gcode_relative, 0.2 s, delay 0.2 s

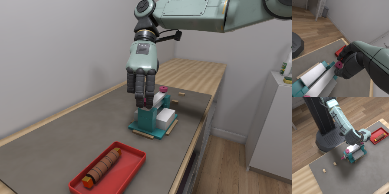R 718 15 128, 0 1 -100, -32 95 0, 33, tips 19 30 148, 31 82 150, 7 82 149, -13 48 80. Camera 522 415 334, 41 -82 -41, -89 -46 2

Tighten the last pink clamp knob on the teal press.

G91 G1 X0.1 Y0.0 Z-1.2 A0.0 B0.0 C-0.5 S25.4
M100 (thumb) 0.1 -1.4 0.0
M100 (index) 0.0 -1.9 0.0
M100 (middle) -0.2 -2.1 0.0
